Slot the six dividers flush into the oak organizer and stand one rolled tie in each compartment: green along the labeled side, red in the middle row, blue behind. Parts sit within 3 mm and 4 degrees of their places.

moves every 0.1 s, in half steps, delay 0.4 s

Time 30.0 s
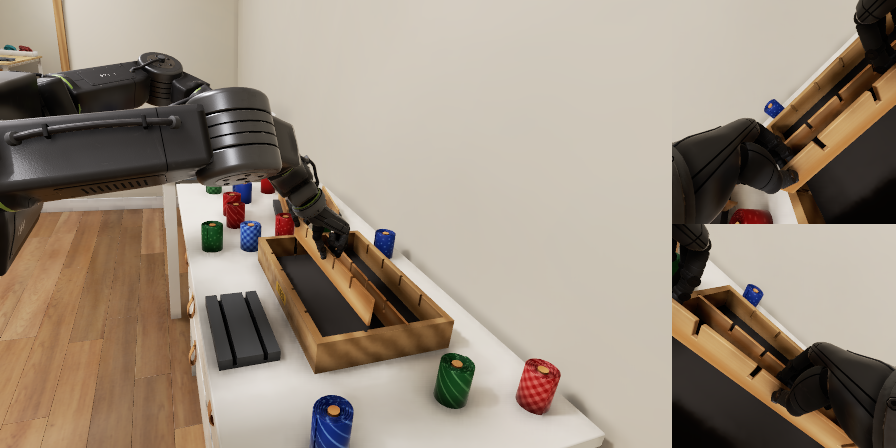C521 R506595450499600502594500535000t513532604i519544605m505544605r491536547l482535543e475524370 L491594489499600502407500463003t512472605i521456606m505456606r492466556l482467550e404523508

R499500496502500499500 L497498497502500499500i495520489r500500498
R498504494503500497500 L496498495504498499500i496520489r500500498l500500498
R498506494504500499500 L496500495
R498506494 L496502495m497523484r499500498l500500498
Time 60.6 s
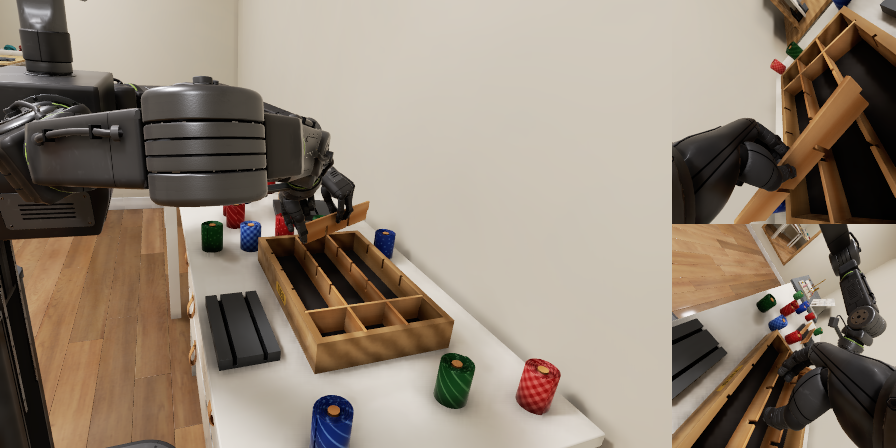C521 R492577434524597509463500593042t512512604i520567605m505566605r492534555l482533550e476520338 L512588483518597519429500570000t513467604i520455606m505455605r492465547l482465542e430536537

L517502365499540498500
L513510386499534498500
L508524418499526498500
L505528452499516498500
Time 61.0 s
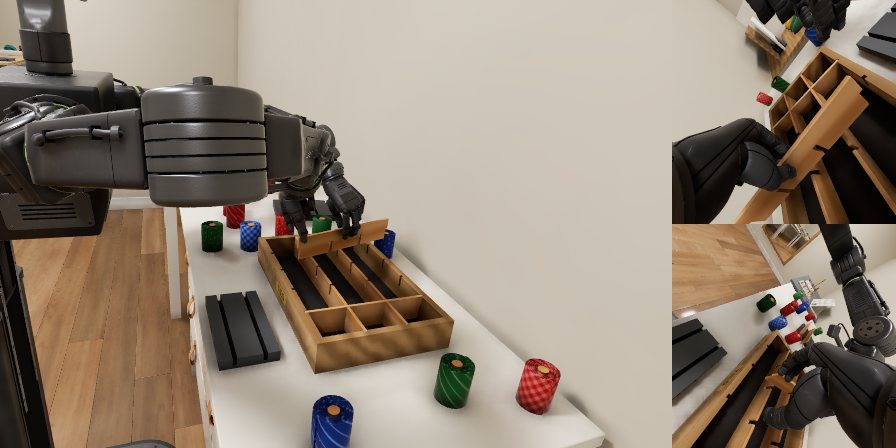C521 R492577433524597509463500593042t512512604i520567605m505566605r492534555l482533550e476520338 L516589463521597515445500583000t513467604i520455606m505455605r492465547l482465542e438538527

hold
L499508493
hold
hold
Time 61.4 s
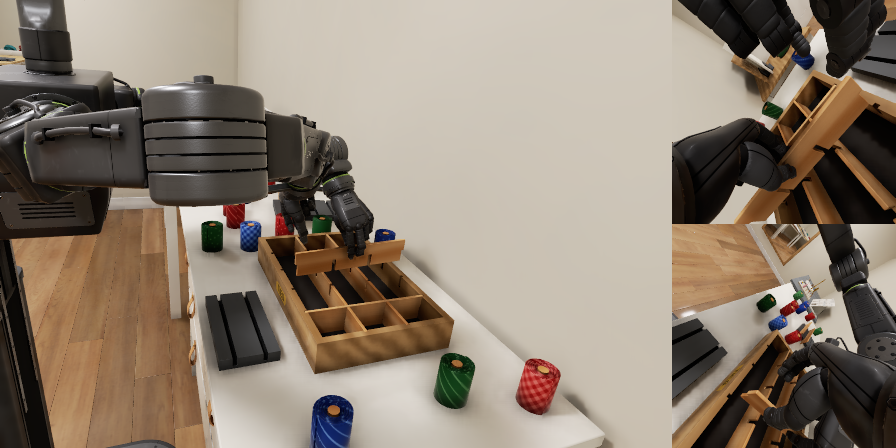C521 R492577433524597510463500593042t512512604i520567605m505566605r492534555l482533550e476519338 L519592444523597510462500592000t513467604i520455606m505455605r492465547l482465542e447542513

hold
hold
hold
L495498504
hold
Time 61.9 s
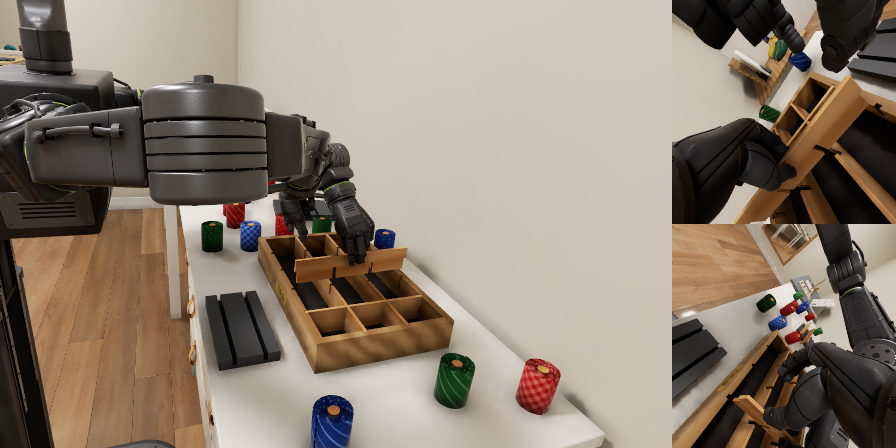C521 R492577433524597510463500593042t512512604i520567605m505566605r492534555l482533550e476519338 L519593443524597509463500593000t513467604i520455606m505455605r492465547l482465542e448543512

L495498504
hold
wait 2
R511534501500496500500t500505500i500495500m500495500 Lt506463475i494523487m499519488r500499500
R524566504500494500500
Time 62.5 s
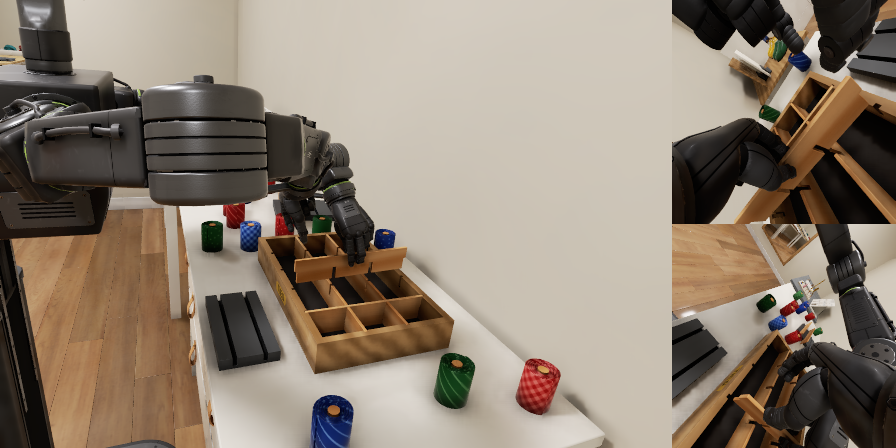C521 R492577433524597510463500593042t512512604i520567605m505566605r492534555l482533550e476519338 L519593444524597509463500593000t513467604i520455606m505455605r492465547l482465542e447543512

R527584504t500505500i500495500m500495500
R522580505t500504500i500495500m500495500 L498500501
R514556504t500504500i500495500m500495500e515520519
R505534503t500504500i500495500m500494500e510506515
Rt500504500i500495500m500494500e506504511
